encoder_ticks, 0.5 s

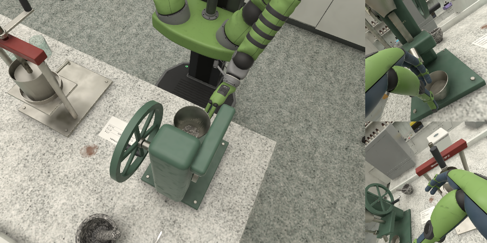R joints -19 -16 -22 111 20 39 24, 523 -267 462, 22 84 -49, 91 -36 -21, 118, tips 15 -28 141, 23 110 144, 6 110 144. L joints -9 14 -16 142 2 -33 -20, 558 256 103, 34 -2 -94, -94 6 -34, 40, tips 15 -13 146, 23 -68 144, 6 -68 144. Torso joints 503. Camera 1059 346 989, -43 -17 -89, -46 89 5
1834,1869,1793,3307,2277,2492,2323,118,15,-28,141,23,110,144,6,110,144,1940,2205,1867,3664,2065,1668,1820,40,15,-13,146,23,-68,144,6,-68,144,503

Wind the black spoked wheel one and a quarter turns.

1833,1869,1792,3307,2277,2492,2323,118,15,-28,141,23,110,144,6,110,144,1983,2313,1883,3636,2007,1555,1873,24,15,-22,147,23,-58,144,6,-60,144,503
